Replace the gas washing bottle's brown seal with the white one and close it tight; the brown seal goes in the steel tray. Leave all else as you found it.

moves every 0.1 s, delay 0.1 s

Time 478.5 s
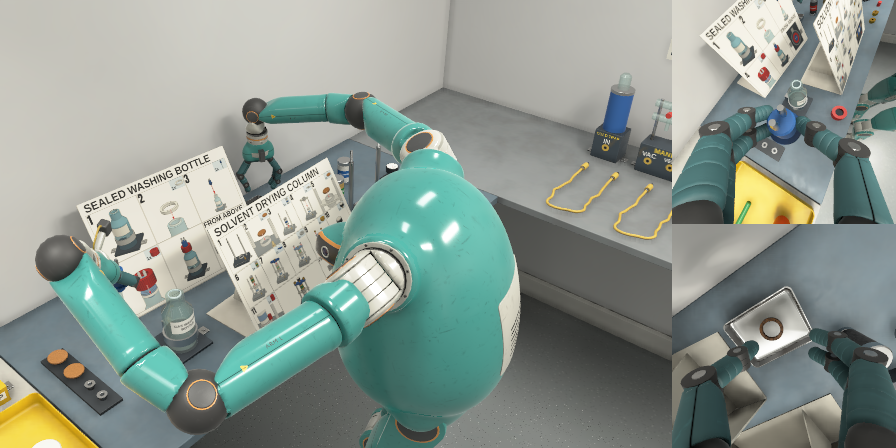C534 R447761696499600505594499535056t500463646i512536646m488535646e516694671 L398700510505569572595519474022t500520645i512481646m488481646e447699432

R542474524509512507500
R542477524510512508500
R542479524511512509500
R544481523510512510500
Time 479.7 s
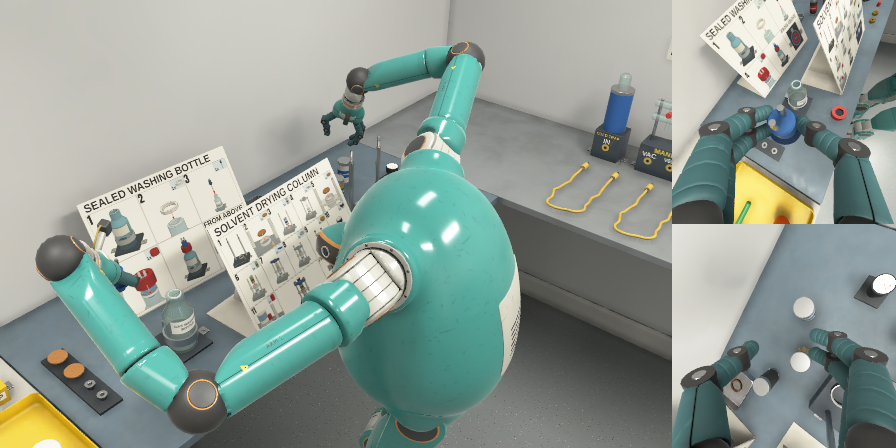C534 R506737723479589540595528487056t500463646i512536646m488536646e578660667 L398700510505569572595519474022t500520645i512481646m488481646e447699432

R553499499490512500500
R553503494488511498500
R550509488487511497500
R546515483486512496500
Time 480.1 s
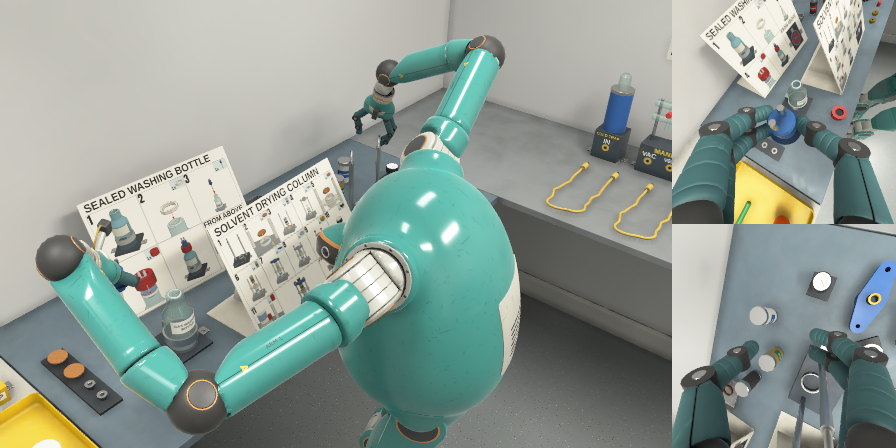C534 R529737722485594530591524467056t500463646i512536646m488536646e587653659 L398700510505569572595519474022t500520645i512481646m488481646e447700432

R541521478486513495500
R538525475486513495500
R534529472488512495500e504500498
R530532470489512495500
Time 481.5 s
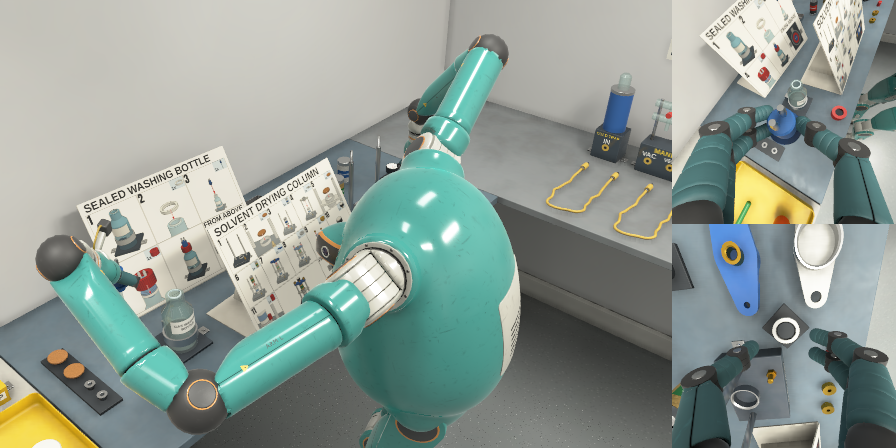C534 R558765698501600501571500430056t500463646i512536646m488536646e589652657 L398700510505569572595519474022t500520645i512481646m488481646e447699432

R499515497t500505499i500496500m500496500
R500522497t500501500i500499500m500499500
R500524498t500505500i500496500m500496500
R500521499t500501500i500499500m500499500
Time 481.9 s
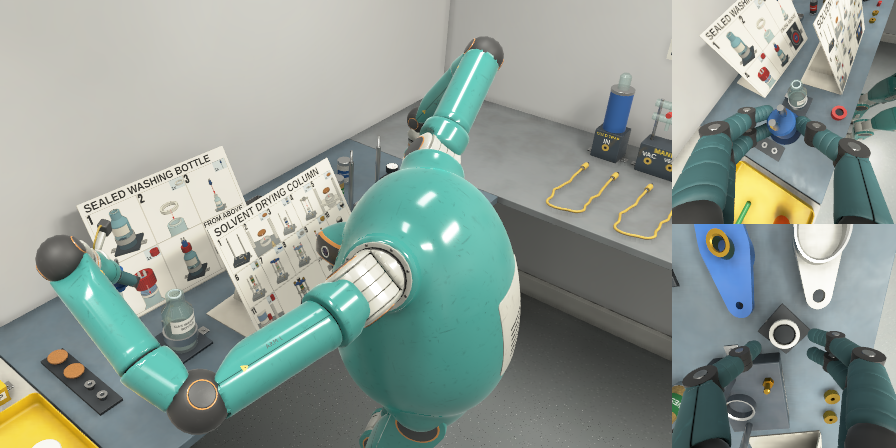C534 R558772697501600501571500430051t500466645i512534646m488534646e587654660 L398700510505569572595519474022t500520645i512481646m488481646e447699432

R500517499t500505500i500496500m500496500
R500514500500501500500t500506500i500493500m500494500
R500512500t500511500i500488500m500488500
Rt500503500i500498500m500498500
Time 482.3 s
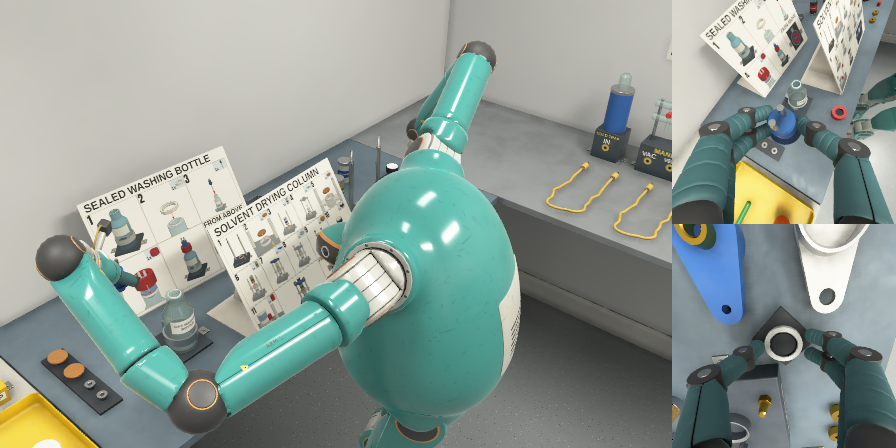C534 R558779697501600501571500430041t500471645i512529647m488529646e584658664 L398700510505569572595519474022t500520645i512481646m488481646e447699432

Rt500505499i500496499m500496499
R500501500t500508497i500495498m500495498
hold
Rt500509498i500493499m500494499
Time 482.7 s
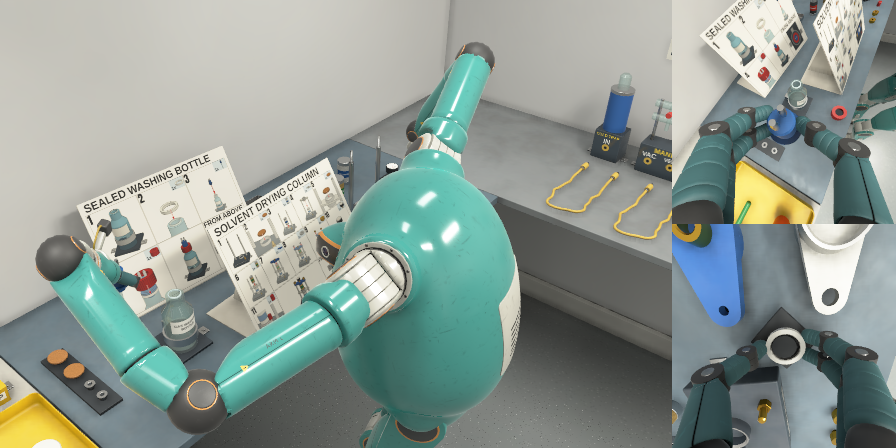C534 R557780697501600501571500430035t500474645i512526646m488526646e583659665 L398700510505569572595519474022t500520645i512481646m488481646e447699432

Rt500508498
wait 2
R500494500
R500486500500499500500
R499475499500496500500
R498466498500492500500e516484482
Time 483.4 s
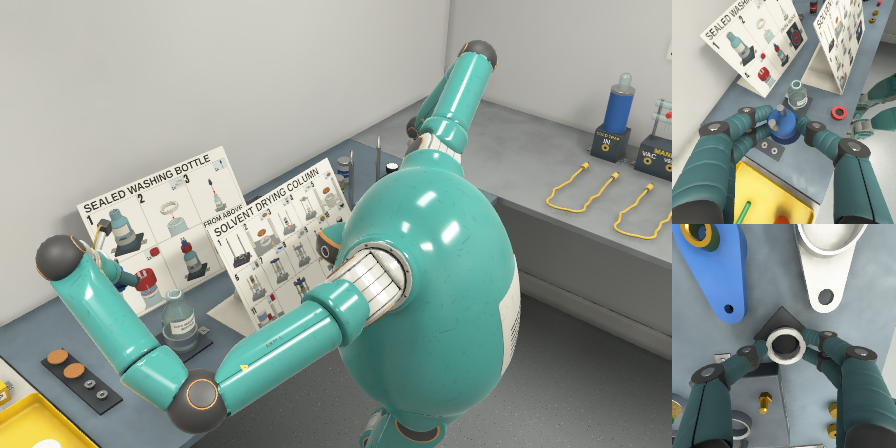C534 R557776697501600501572500430035t500474645i512526647m488526646e584657663 L398700510505569572595519474022t500520645i512481646m488481646e447699432

R495456495500487500500
R491450491500484500500
R485449486499482500500
R481452481499482499500
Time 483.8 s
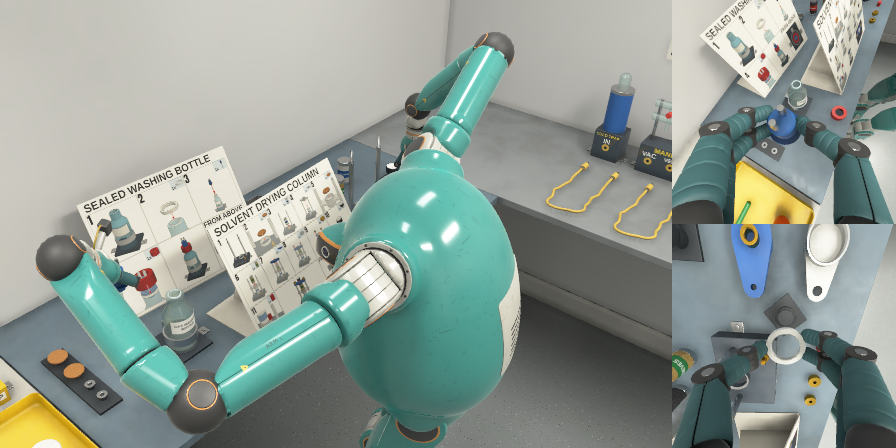C534 R555757694501600501584500446035t500474645i512526647m488526646e591649654 L398700510505569572595519474022t500520645i512481646m488481646e447699432

R477456476500482499500e513490481
R474461472500482500500e511494484 Li500509497
R470465469499482500500e507497490
R468470466499482500500
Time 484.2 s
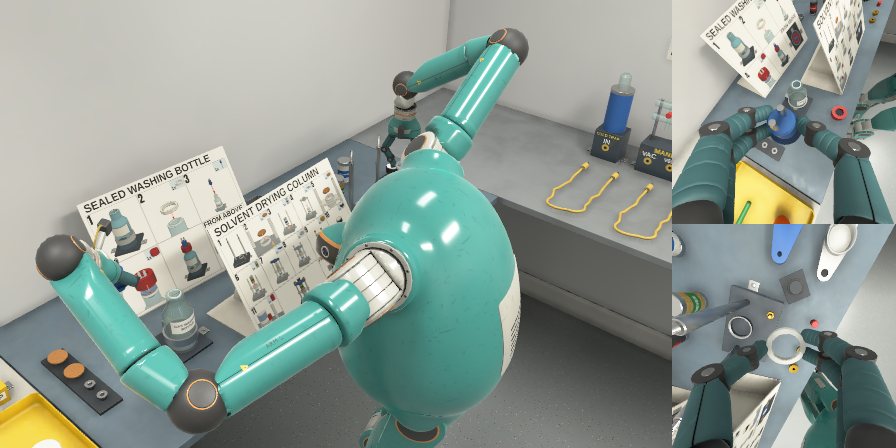C534 R544738683501600502595499470035t500474645i512526647m488526646e597644645 L398700510505569572595519474022t500520645i512481646m488481646e447699432

R467473465499482500500
R467477463499482500500
R466481461499483500500
R465483460499483500500
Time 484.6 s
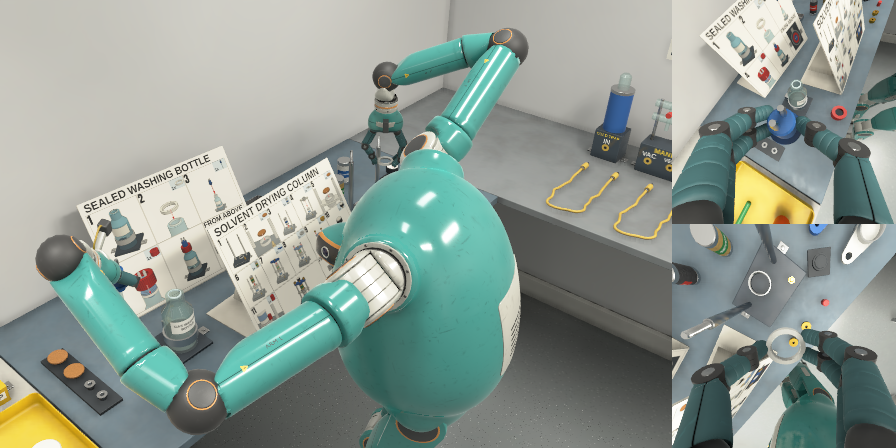C534 R529727667502600501600499497035t500474645i512526647m488526646e596644645 L398700510505569572595519474022t500520645i512481646m488481646e447699432

R465485459499482500500e482515527
R465487459499482500500
R465489458499482500500
R466491457499483500500
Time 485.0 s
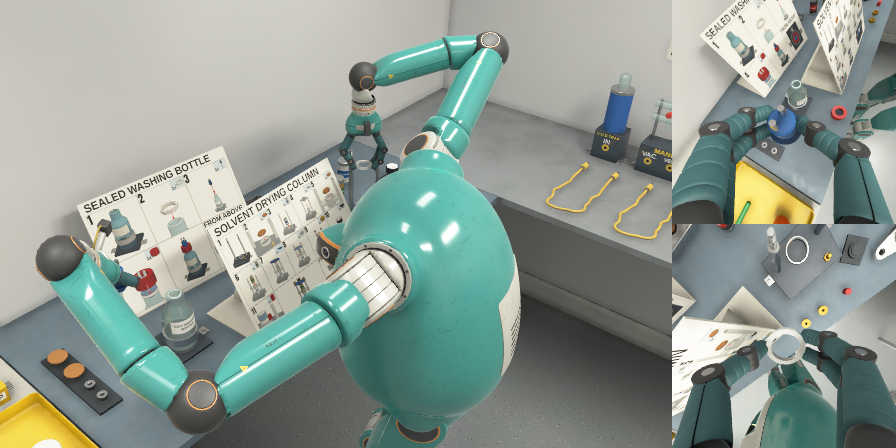C534 R514721650502600501597498523035t500474645i512526647m488526646e588650656 L398700510505570572595519474022t500520645i512481646m488481646e447700432

R467493457499483501500
R468493458499483501500
R468494456499483500500e414545527
R467495454499482500500
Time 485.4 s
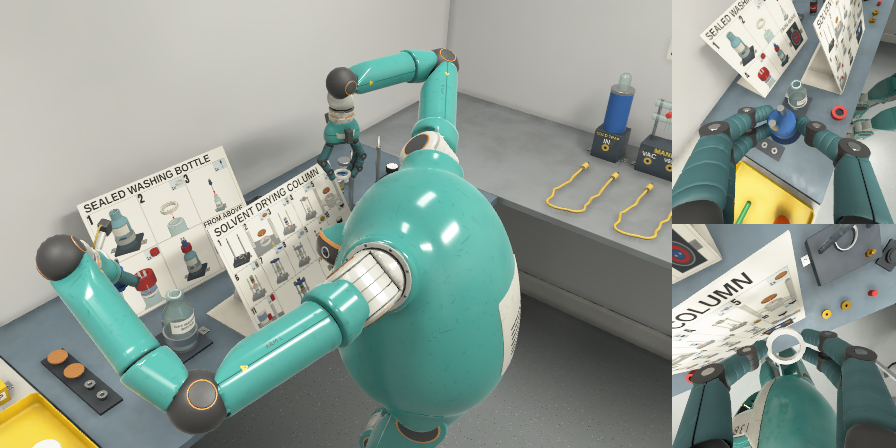C534 R500717631501600501588499547035t500474645i512526647m488526646e563666674 L398700510505570572595519474022t500520645i512481646m488481646e447699432

R468496453499482500500
R469498453499482500500e420512486
R469499453499482500500e431498478
R469499452499482500500e439488472
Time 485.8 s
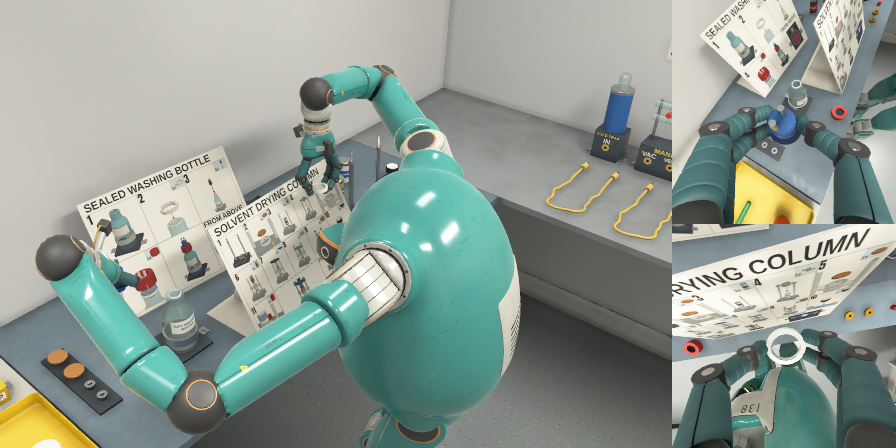C534 R486716611501600501572498569035t500474645i512526647m488526646e526677674 L398701510505570572595519474022t500520645i512481646m488481646e447700432

R469499452499482500500e445489468
R469500454499482500500e451488466
R468500454499482500500e455490463
R467501455499482500500e457497461
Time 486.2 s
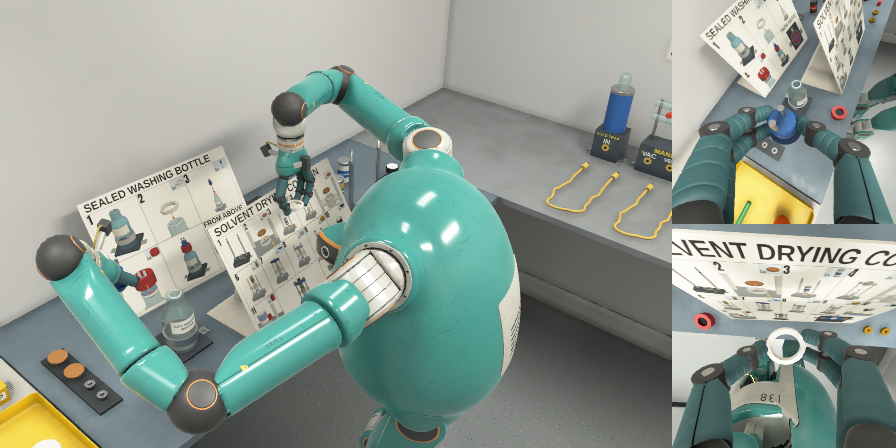C534 R473715591502600501551498586035t500474645i512526647m488526646e501672661 L398700510505570572595519474022t500520645i512481646m488481646e447699432

R466500456499482501500
R464501458499482501500
R461499459499482501500e472496458
R459499462499482500500e478488458
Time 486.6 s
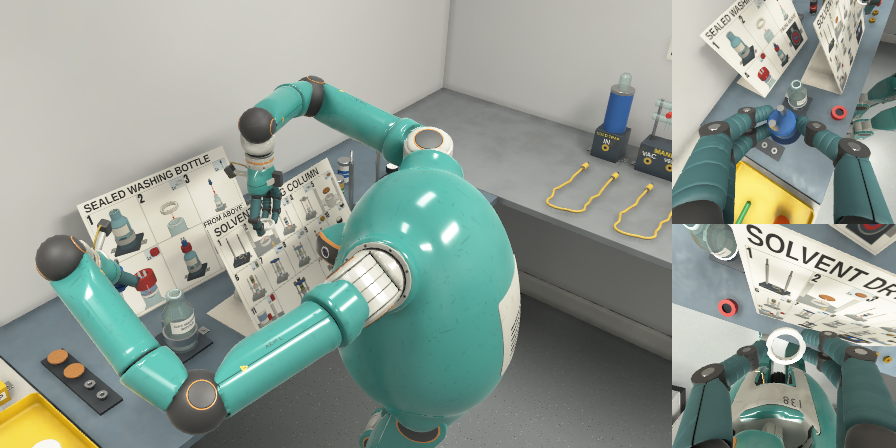C534 R457716573502600501526499596035t500474645i512526647m488526646e484672643 L398700510505570572595519474022t500520645i512481646m488481646e447700432

R455498467500482501500
R452498472500482501500
R449499477499482501500
R447501482499482501500
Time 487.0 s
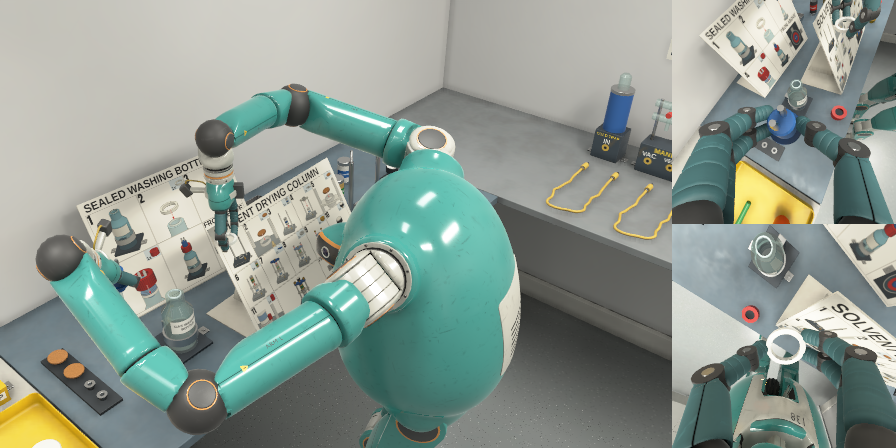C534 R438715559502600502500498600035t500474645i512526647m488526646e475669624 L398700510505570572595519474022t500520645i512481646m488481646e447699432

R447509488499482501500
R450519493499482501500
R460532497499483501500
R473541500500484501500
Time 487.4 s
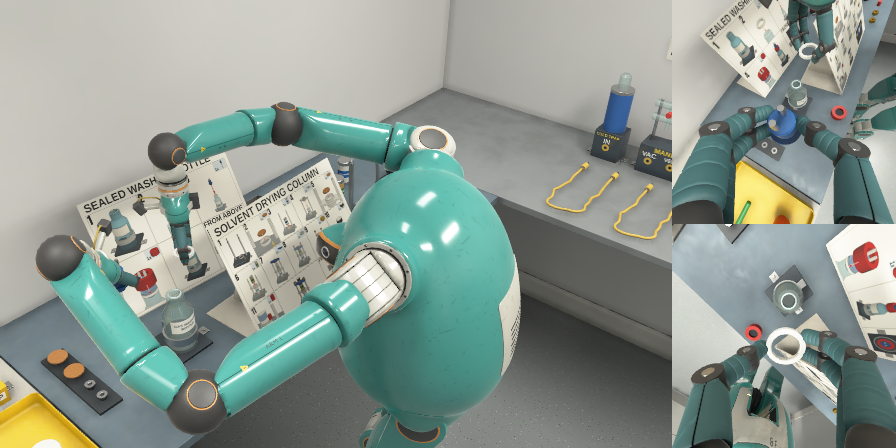C534 R416721554502600501474500596035t500474645i512526647m488526646e470672606 L398700510505570572595519474022t500520645i512481646m488481646e447699432

R486538502500487501500
R495527502499491501500
R499514501
hold
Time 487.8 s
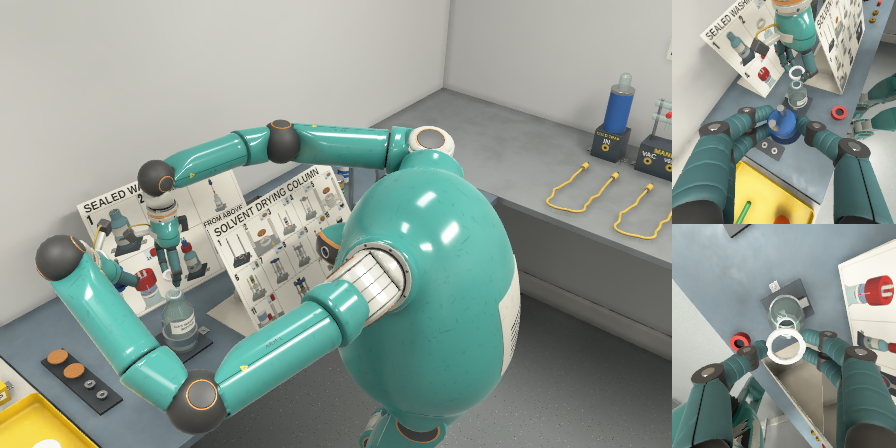C534 R411735554501600501458500591035t500474645i512526647m488526646e468680601 L398700510505569572595519474022t500520645i512481646m488481646e447699432

R500500500500500500500
hold
hold
R498508500
R496516500
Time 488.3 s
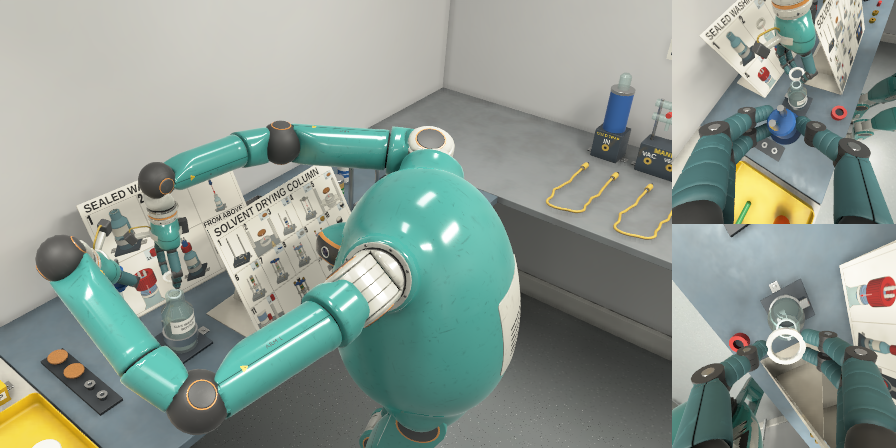C534 R411735554501600501457500590035t500474645i512526647m488526646e468681601 L398700510505569572595519474022t500520645i512481646m488481646e447699432

R497521500
R499520501
R500515501
R500509500
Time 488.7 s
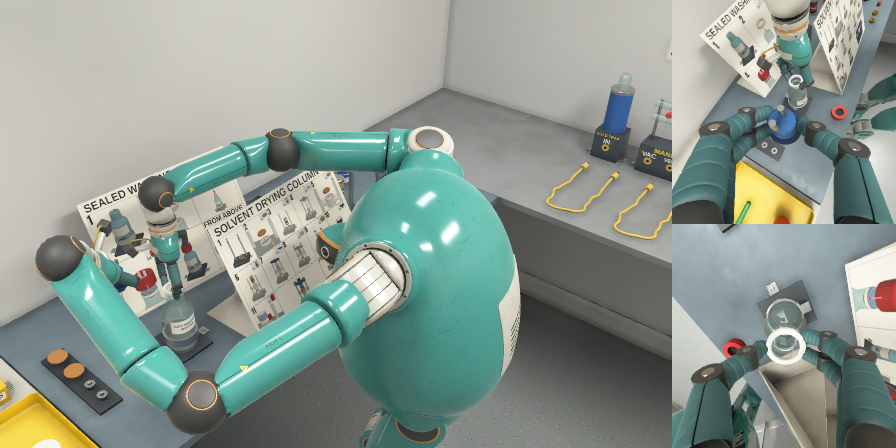C534 R410744554502600501457500590035t500474645i512526647m488526646e468685601 L398700510505569572595519474022t500520645i512481646m488481646e447700432

R500507500
R500506500t500506499i500494498m500495499
R500504500t500502500i500498500m500498500
R500501500t500499500i500501500m500501500
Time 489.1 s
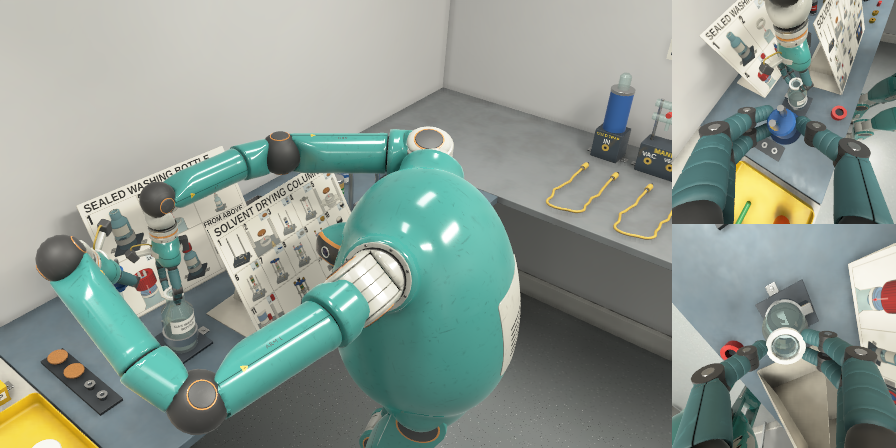C534 R410747554501600501457500590035t500474645i512526646m488526646e468687601 L398700510505569572595519474022t500520645i512481646m488481646e447699432

Rt500498500i500503500m500503500
Rt500497500i500504500m500504500
Rt500496500i500505500m500505500
Rt500496500m500503500
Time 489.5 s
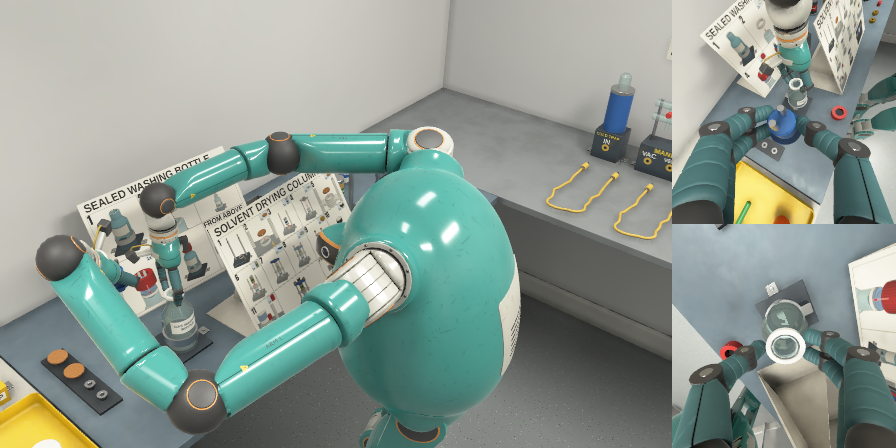C534 R410747554501600501457500590041t500471645i512529647m488529646e468687601 L398700510505569572595519474022t500520645i512481646m488481646e447699432

Ri500502500
Rt500498500m500501500
hold
Rt500499500
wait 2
R500494500
R501487499500499500500t500496500i500504500m500504500
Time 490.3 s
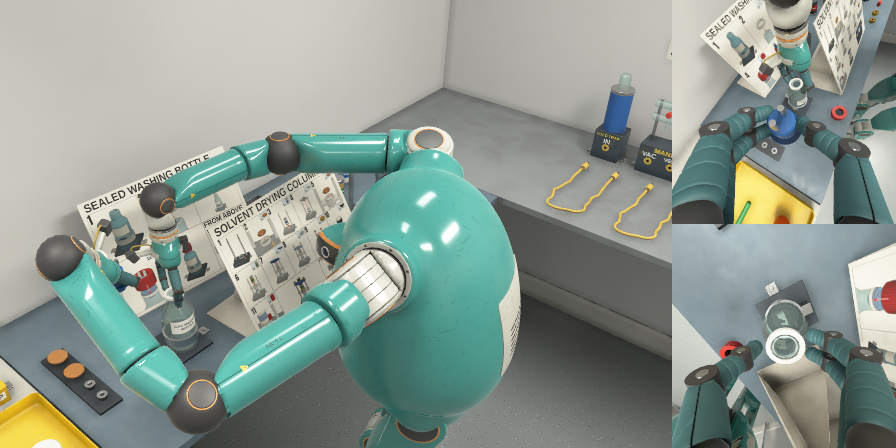C534 R410747554501600501457500590047t500467645i512532647m488532646e468687601 L398700510505569572595519474022t500520645i512481646m488481646e447699432

R503481498500497500500t500491500i500509500m500509500
R508479495500495501500t500491500
R519485487499491504500
R531494479497487506500m500503500 L500500501
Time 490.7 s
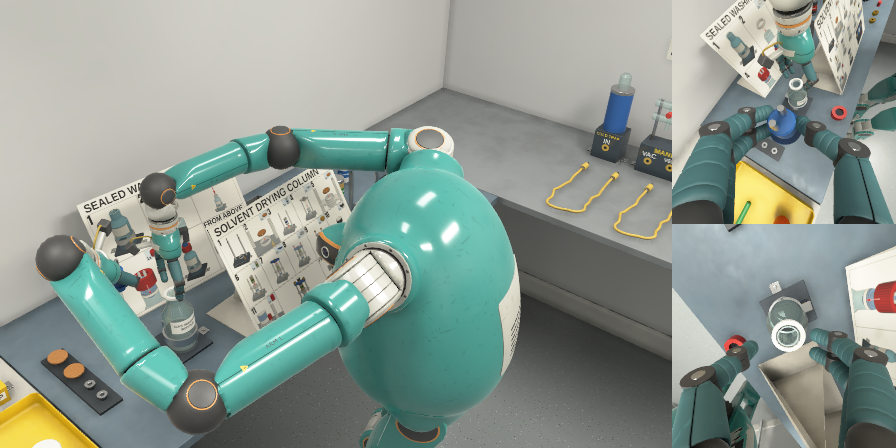C534 R412740553501600501454500589060t500461645i512538647m488538646e468683602 L398700510505569572595519474022t500520645i512481646m488481646e447699432

R538504476497485507500 L502501508
R539510475497484508500 L505501515
R539519475498483506500 L508502523
R539526476500482502500 L509502528
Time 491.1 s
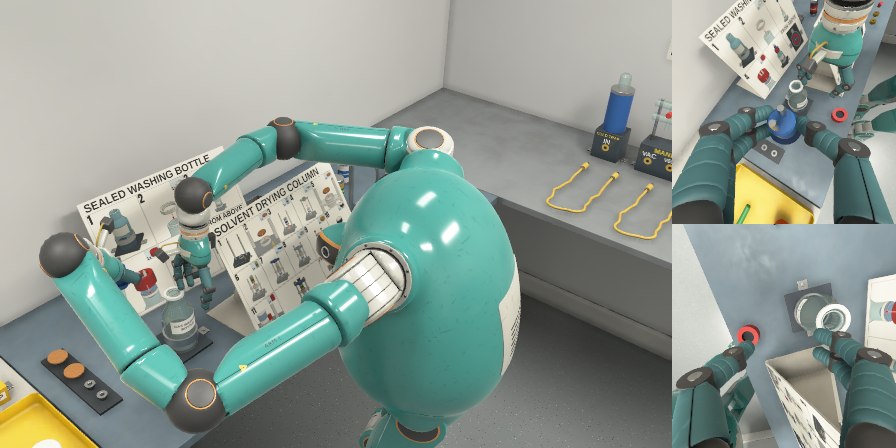C534 R426740543490599496436496577065t500458645i512540647m488541646e469683611 L398701513505569572595519474022t500520645i512481646m488481646e446700433

R533532480503483497500 L507502524
R526536485505484494500 L505501517
R520539489505484492500 L502500508
R516539492504485492500
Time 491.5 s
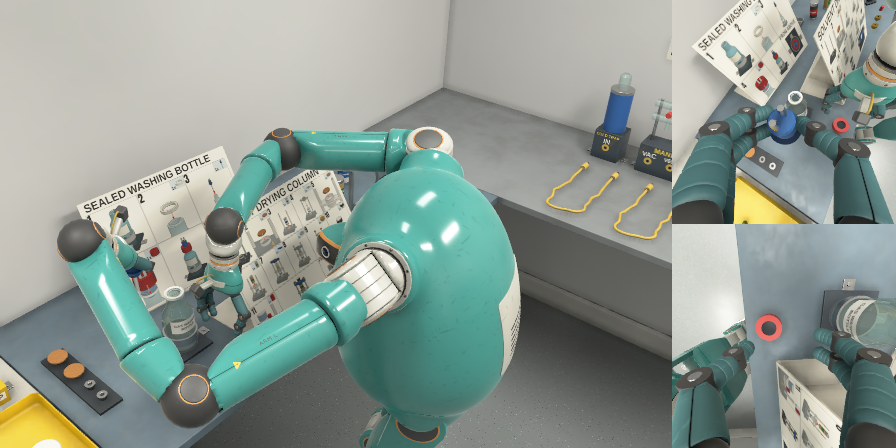C534 R440753535493600497419496559065t500458645i512540647m488541646e468690607 L402702523505570572595519474022t500520645i512481646m488481646e444701437

R510533496502488495500
R504523499501492498500
R501512500500496499500
R500504500
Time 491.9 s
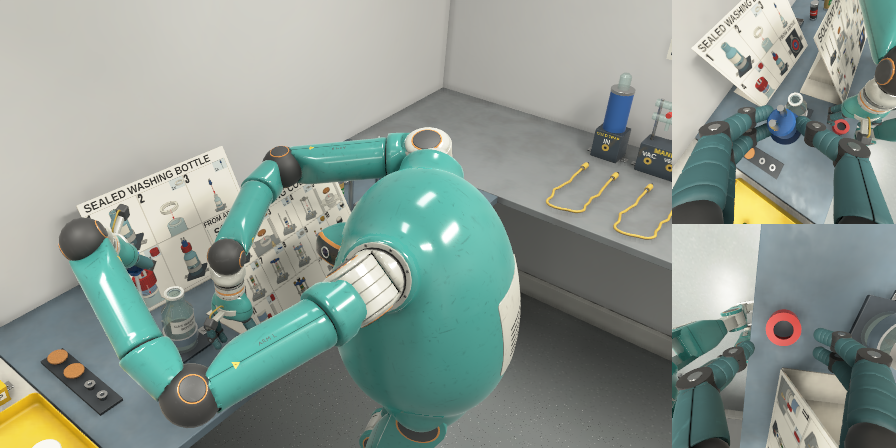C534 R445767533501600501410501543065t500458645i512540647m488541646e469697602 L402702524505570572595519474022t500520645i512481646m488481646e443701437

hold
hold
hold
R500510500t500502500i500499500m500499500 L503500510
R500521500t500506500i500496500m500496500 L506500522
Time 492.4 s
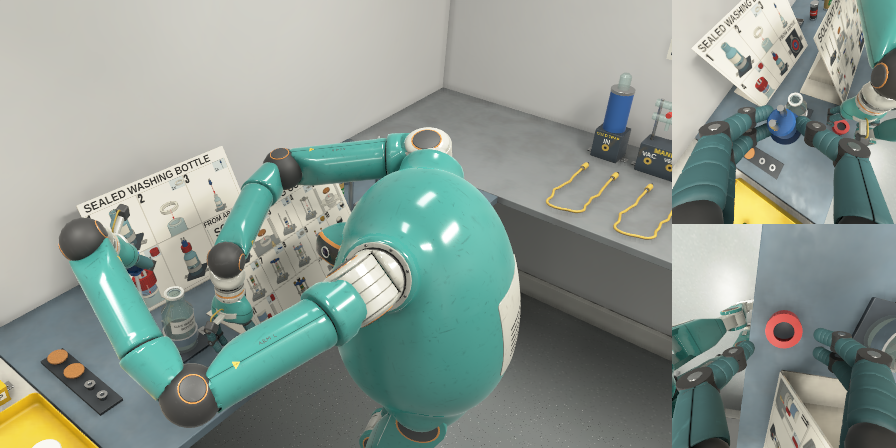C534 R445769533502600501409501542065t500458645i512540647m488541646e469698602 L402702524505570572595519474022t500520645i512481646m488481646e444701437

R500526500t500502500i500499500m500499500 L510501535499500500500
R500524500t500505500i500495500m500495500 L512502544
R500520500t500505500i500495500m500493500 L514504548498500500500
R501515500m500494500 L514506546498500501500
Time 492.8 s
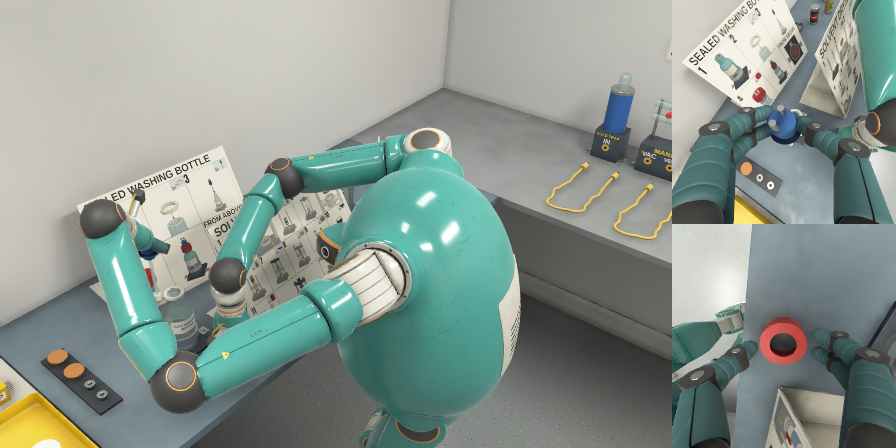C534 R445779533502600501409501542058t500462645i512537647m488538646e469703601 L406702540505571571595519474022t500520645i512481646m488481646e439702444

R501508500t500505500i500495500m500495500 L511510535497500501500
R500503500t500505500i500495500m500495500 L507513522
Rt500501500i500495500 L503514510499500500500
Rt500504499i500498499m500497499 L501515503
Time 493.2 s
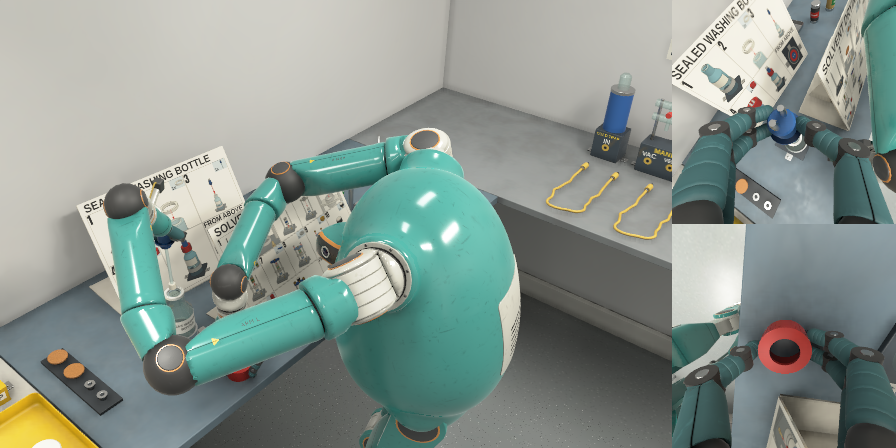C534 R445782533502600501409501542049t500467646i512532647m488532647e470705600 L410707553505573568595519473022t500520645i512481646m488481646e434703454

Rt500508498i500495499m500495499 L500517500
Rt500512497i500493498m500493498 L500520499
R500500500 L499528499
Rt500512498i500492499m500491499 L499536500
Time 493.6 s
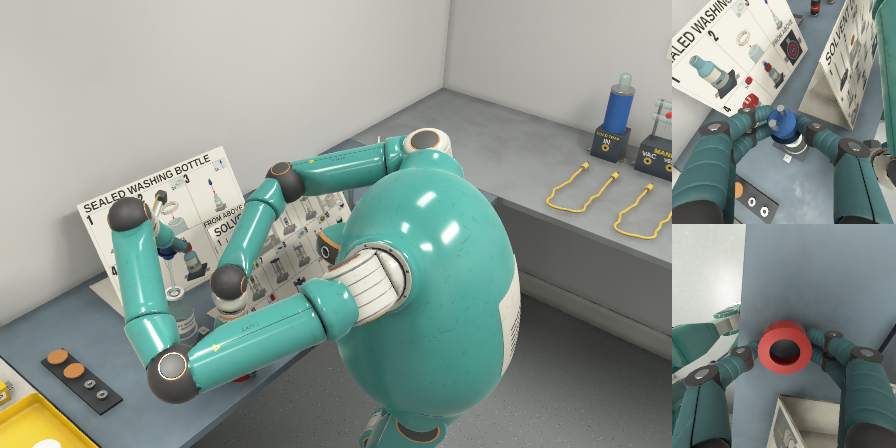C534 R445782533502600501409501542047t500468645i512532646m488532646e470706600 L410715553505573568595519473022t500520645i512481646m488481646e435707453

Rt500511498 L500541500
L500539499
L500533499
L500525500
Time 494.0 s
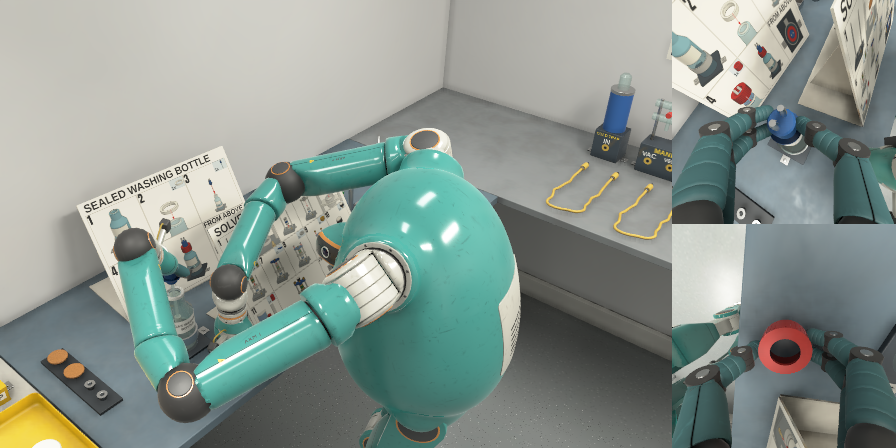C534 R445782533502600501409501542046t500468645i512532647m488532647e470706600 L410732553505573568595518473022t500520645i512481646m488481646e438715451

L500518500
L500513500
L500510500
L500508500t500492498i500506498m500506499
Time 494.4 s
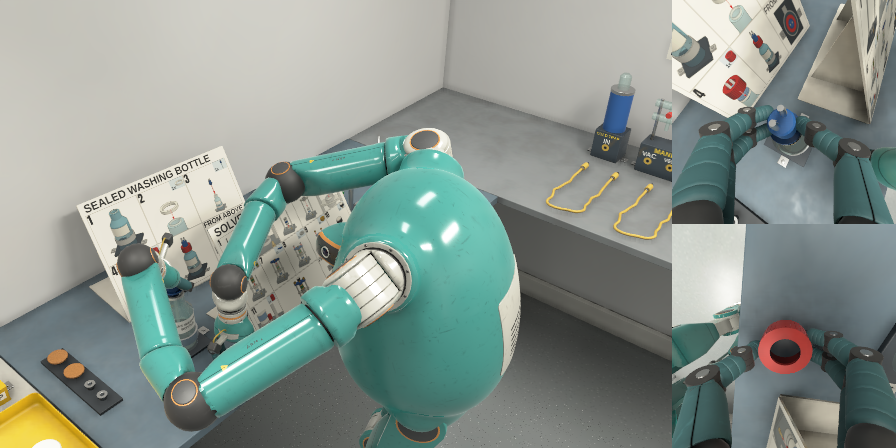C534 R445782533502600501409501542046t500468645i512532647m488532647e470705600 L410739553505573568595519473022t500520645i512481646m488481646e440719450

L500505500t500497499i500502499m500502499
Lt500501500i500499500m500499500
Lt500502500i500498500m500498500
Lt500503500i500497500m500496500
L500500500t500504500i500496500m500495500
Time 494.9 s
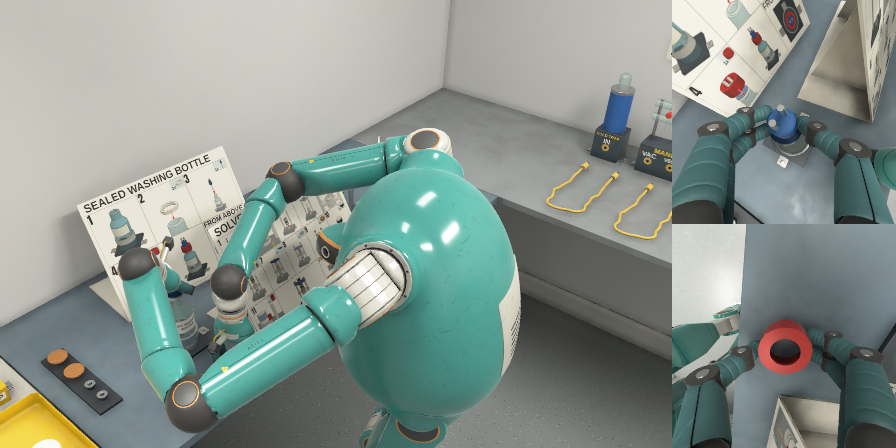C534 R445782533502600501409501542046t500468645i512532647m488532647e470706600 L410741553505573568595519473025t500522645i512479646m488479646e441720450

Lt500507500i500494500m500494500
Lm500495500
Li500496500
Lt500501500
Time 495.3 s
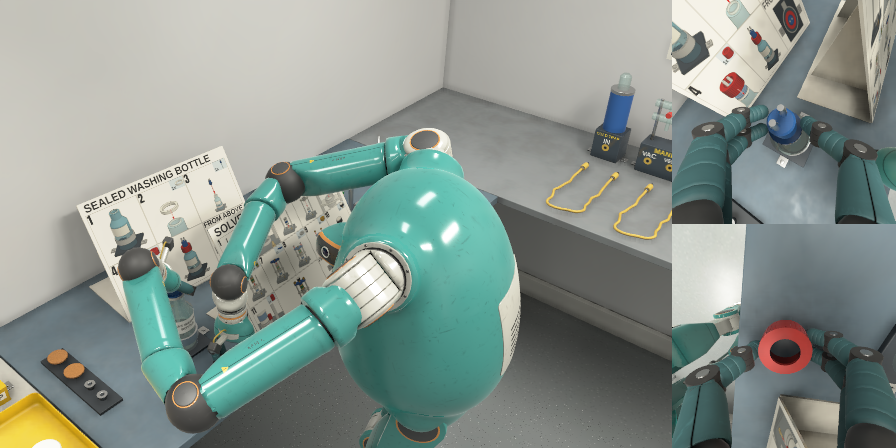C534 R445782533502600501409501542046t500468645i512532647m488532647e470706600 L410741553505573568595518473037t500528645i512474646m488474647e441720450

hold
hold
R500492500500499500500 L500495496t500508500i500491500m500491500
R499481501500497501500 L499490491t500510500i500490500m500490500
R494469504499493502500 L499483484
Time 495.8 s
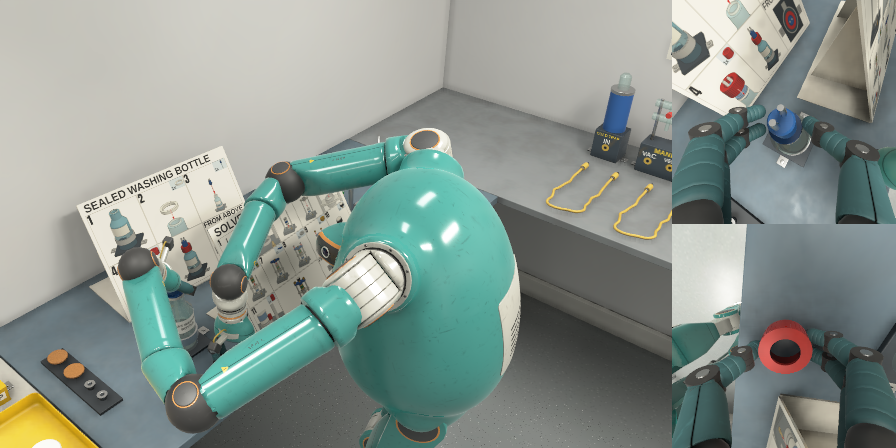C534 R445781533502600501409501541046t500468645i512532647m488532647e470705600 L410740553505573568595518473042t500530645i512471646m488471647e441720450

R490461508498489504500 L498478478
R487456512498486507500 L495471471
R484454515497485509500 L492466465
R482453516497485510500 L489464462
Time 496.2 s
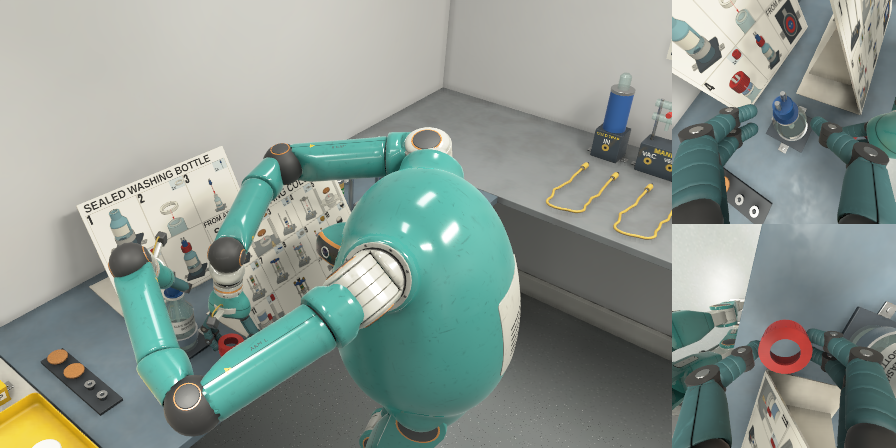C534 R441765536495600498404496528046t500468645i512532647m488532647e469695607 L409731544505573568595519473059t500539645i512463646m488463646e442714443

R480453515498485510500 L487465461
R479453515500485507500 L486466462
R479453515502485503500 L485466462
R477453515504484499500 L486466463
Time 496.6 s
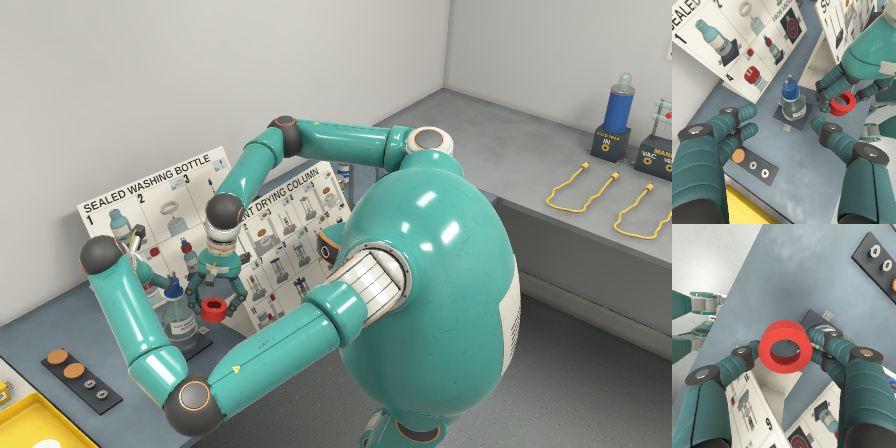C534 R432745542483598493402483506046t500468645i512532647m488532647e470683616 L404715527505573568595519473059t500539645i512463646m488463646e445705436

R475455516505484495500 L487469465
R472461519506485492500 L490476473
R469471522506485491500 L494485482
R467489525505485492500 L497493491
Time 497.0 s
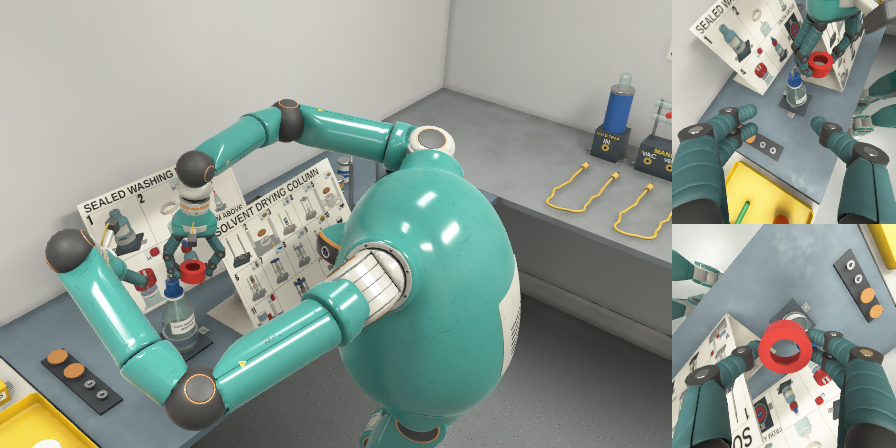C534 R422726550491600496402490482046t500468645i512532647m488532647e471673613 L399702513505573568595519473059t500539645i512463646m488463646e447697433

R467505527504486494500
R473510524503490497500 L499500501
R480506517501493499500
R490503508
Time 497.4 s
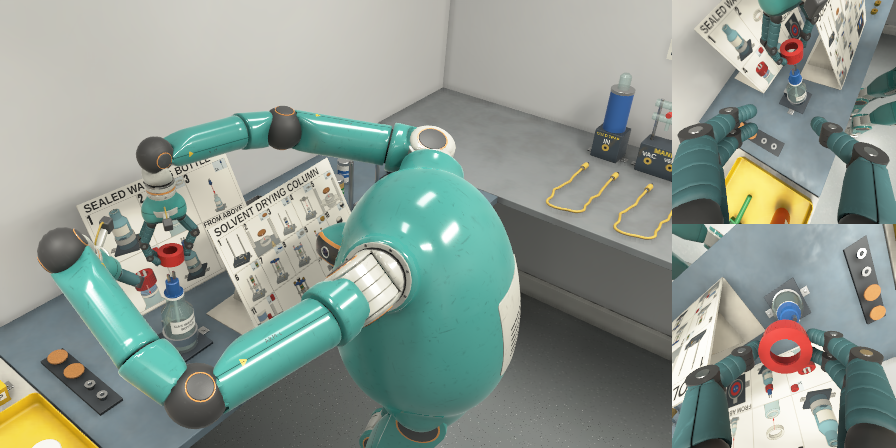C534 R409724560501600500407501464046t500468645i512532647m488532647e469674604 L398701510505573568595519473059t500539645i512463646m488463646e447696432

hold
hold
hold
hold
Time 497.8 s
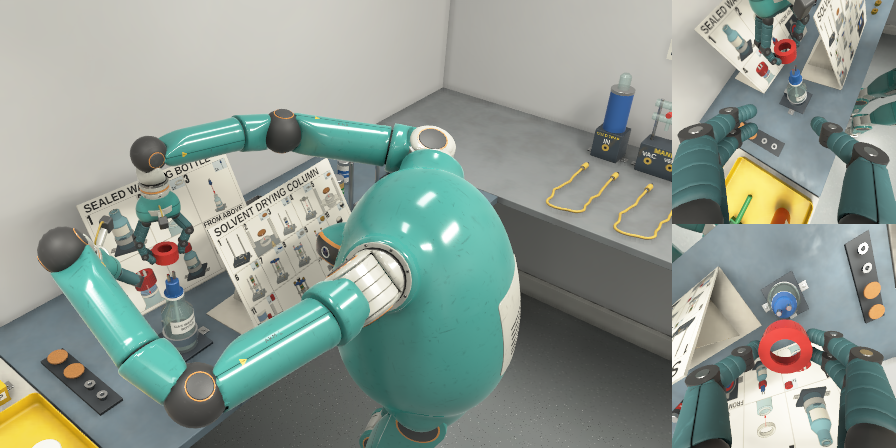C534 R407725562501600501408501461046t500468645i512532647m488532647e469674602 L398700510505573568595519473059t500539645i512463646m488463646e447696432

R503501492t500516496i500487497m500486497
R507503484t500519495i500485496m500484496
R509511481t500520495i500484496m500483496
R507520484m500484496
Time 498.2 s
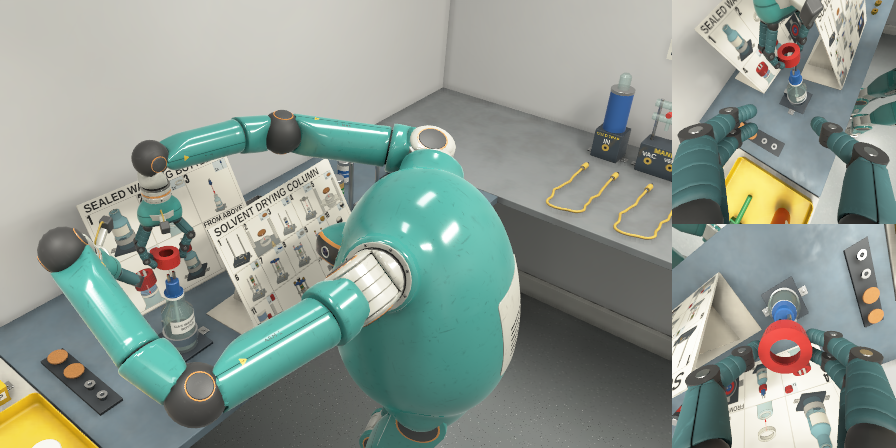C534 R409726558501600501408501461046t500469645i512531646m488531647e469675601 L398701511505573568595519473059t500539645i512463646m488463646e447696432

R504527491t500519495i500485497 L500500500
R501527497
R500523500
R500516500
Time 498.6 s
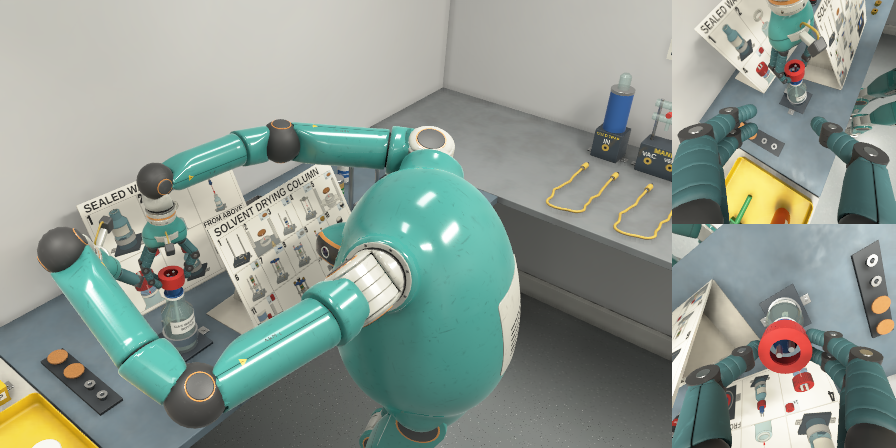C534 R410737555501600501408501461045t500469645i512531646m488531647e468680601 L398701510505573568595518473059t500539645i512463646m488463646e447696432

R500511500t500518495i500486497m500485496
R500510500
R500509500
R500509501
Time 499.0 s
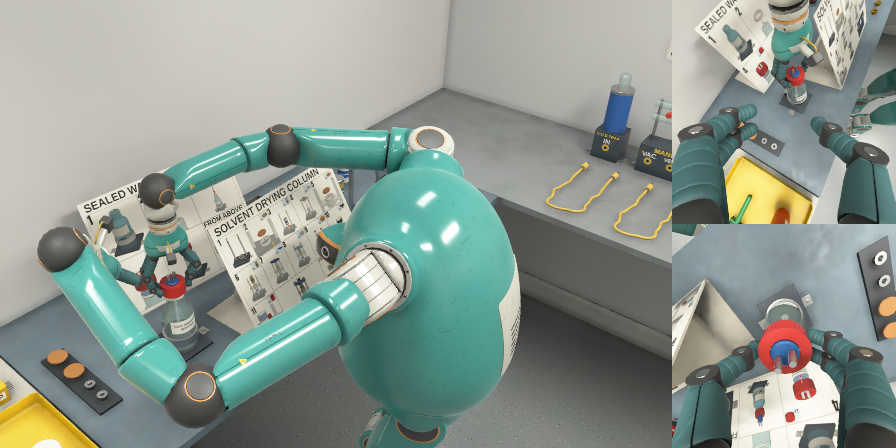C534 R410742555501600501408501461045t500469645i512531646m488531646e468683601 L398700510505573568595519473059t500539645i512463646m488463646e447696432

R500509501
R500508500
R500505500
hold
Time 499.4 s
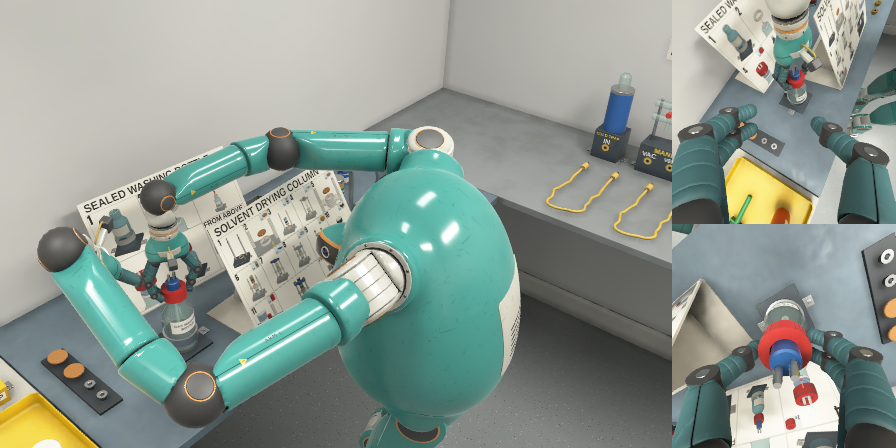C534 R410745555501600501408501461045t500469645i512531646m488531646e468685601 L398700510505573568595519473059t500539645i512463646m488463646e447696432

hold
R499502500500522500500
R499502500500545500500
R499502500501555500500
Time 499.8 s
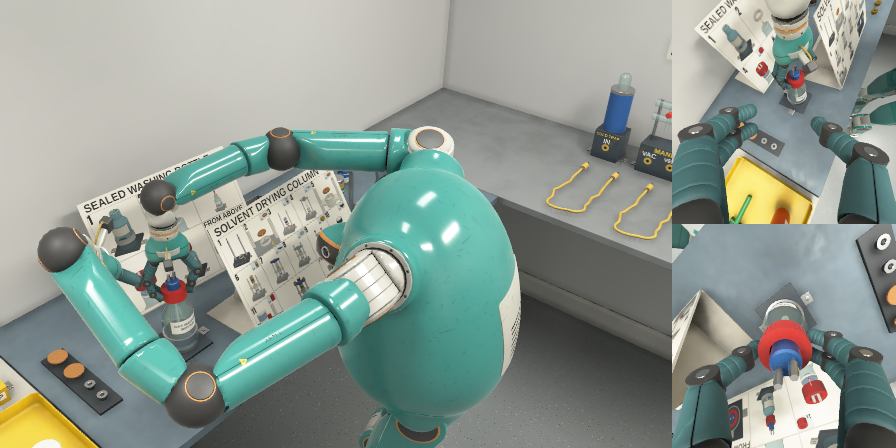C534 R410746555501600501402501481045t500468645i512531646m488531646e468685601 L398701510505573568595518473059t500539645i512463646m488463646e447696432

R499502500501556500500
R499502500500557500500
R499502500500557500500
R499502500501557500500
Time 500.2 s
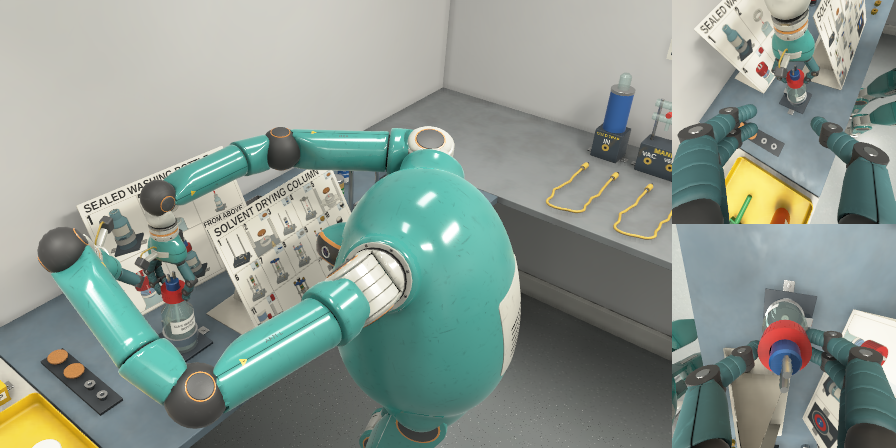C534 R410746555501600500419501559045t500468645i512531646m488531646e468685601 L398701510505573568595518473059t500539645i512463646m488463646e447696432

R499502500501556500500
R499502500500556500500
R499502500500557500500
R499502500501557500500e500503498
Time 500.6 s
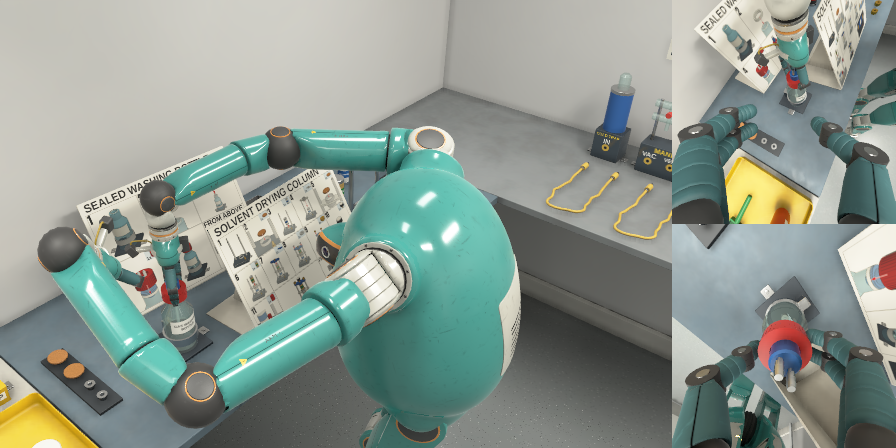C534 R410746555501600500487500599045t500469645i512531646m488531646e468684601 L398700510505573568595519473059t500539645i512463646m488463646e447696432

R498502500501556500500
R499502501501556500500
R499502501501557500500
R499502501501557499500
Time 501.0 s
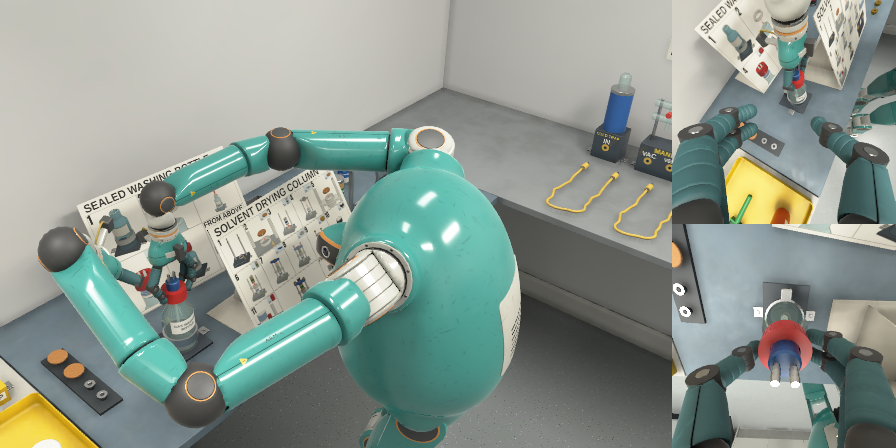C534 R410746554501600501564499577045t500469645i512531646m488531646e468685600 L398700510505573568595519473059t500539645i512463646m488463646e447696432

R499501501500557499500
R499501501501556500500
R499501501501556500500
R499501501501557499500
